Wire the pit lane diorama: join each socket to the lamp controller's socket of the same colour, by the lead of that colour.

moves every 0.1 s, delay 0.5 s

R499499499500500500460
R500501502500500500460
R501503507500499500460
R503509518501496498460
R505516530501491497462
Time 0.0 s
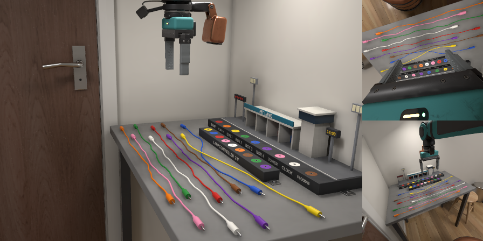C515 R497533475500600500469500595110

R506523542503482494500
R508529551505471491500
R508531555508463488500
R508531557511458487500
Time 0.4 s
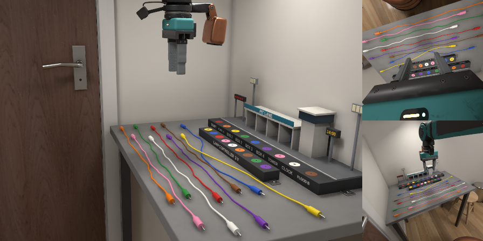C515 R497534477500600500468500595047

R508531557513455488500
R508531557514454489500
R509532556516454491500
R508532556517455493500
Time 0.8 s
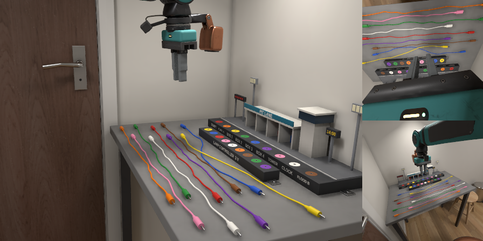C515 R500542490506600504448500585019

R508531555518455495500
R507531555519455497500
R506533555519456499500
R503534556519458501500
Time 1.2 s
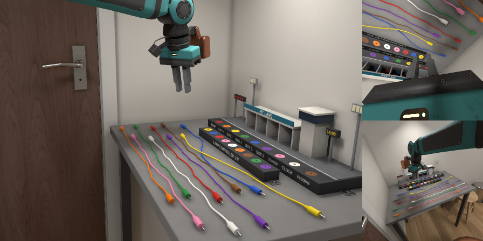C515 R502552509512597522413500550019

R500535554516465503500
R496533549512475503500
R494528539508486502500
R493520527
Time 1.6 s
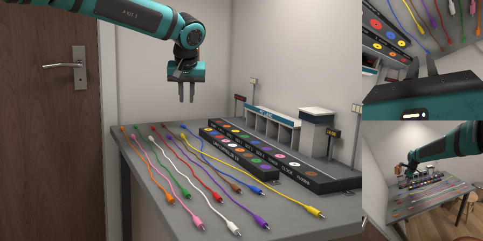C515 R505563528500590544400500501019

R494511516503498501500
R497505507
hold
hold
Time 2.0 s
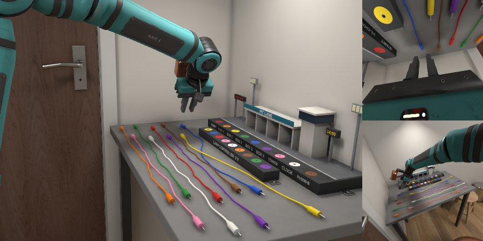C515 R505575545480582554407500464019

R500499499500500500500
hold
R499499499501500500500
R499502500504500502500
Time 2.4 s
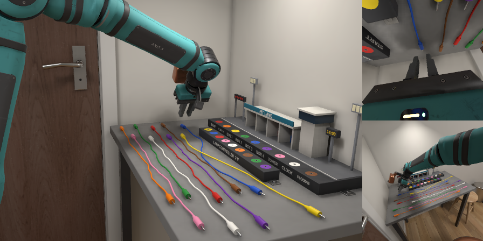C515 R503579551477580556408500461019

R498507502509500504500
R497517504517499507500
R497523506522500509500
R498524504521500508500
R499519502515500506500
R500511500509500503500
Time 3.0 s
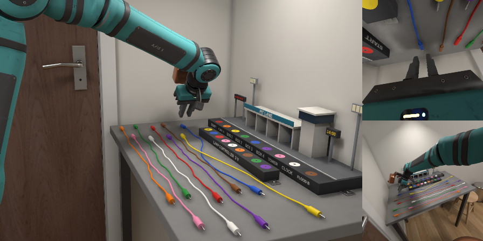C515 R503579551476579557408500461019

R499504499504500502481
hold
hold
hold
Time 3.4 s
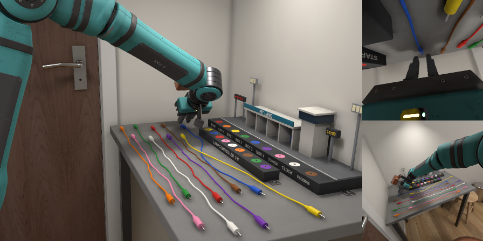C515 R503586553470564571408500461019

hold
hold
R500498498
R501494496
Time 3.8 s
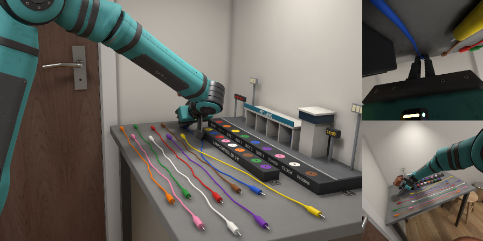C515 R503589553468557576408500461011

R503487491498500499500
R506477483492499496500
R508469476484497492500
R509464473474491487500
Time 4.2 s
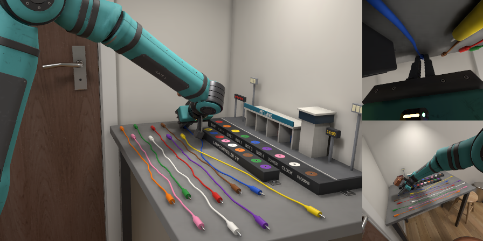C515 R503589553468557575408500461010

R510463471465486482500
R511464471461481477500
R512464470460479474500
R513463469461477471500
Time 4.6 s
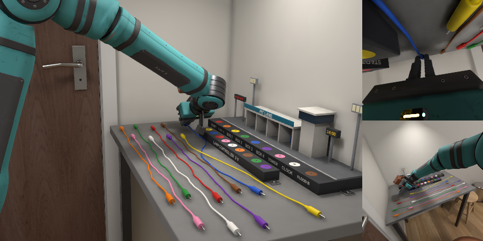C515 R504585550469561573408500460010

R513463469462477469500
R514464469465476466500
R516465469468477465500
R518467468474479468500
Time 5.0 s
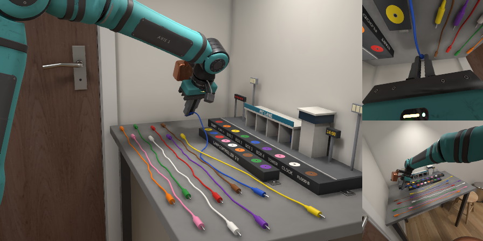C515 R507574541475588540416501446010

R520471469480483473500
R519480474487488482500
R515488481
R510495489
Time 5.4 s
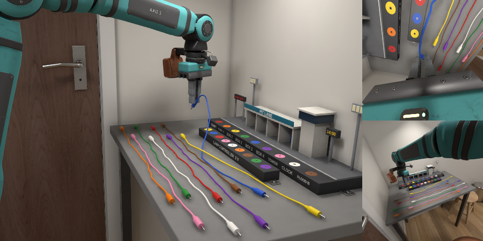C515 R511563531504600498433501426010

hold
hold
hold
hold
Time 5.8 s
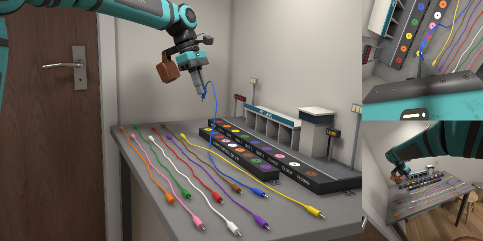C515 R518555522533592480448501415010

hold
hold
hold
hold
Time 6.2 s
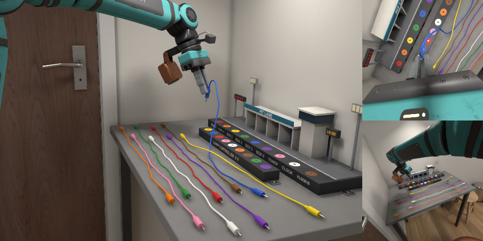C515 R520554520535591479449500414010

R499498498
R498497498
hold
hold
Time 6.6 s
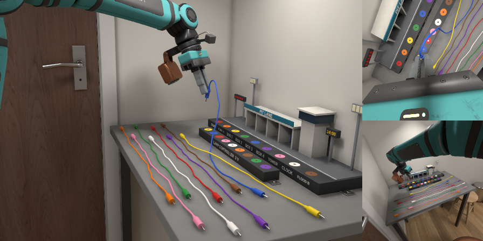C515 R520554520535591479449500414010

hold
hold
hold
hold
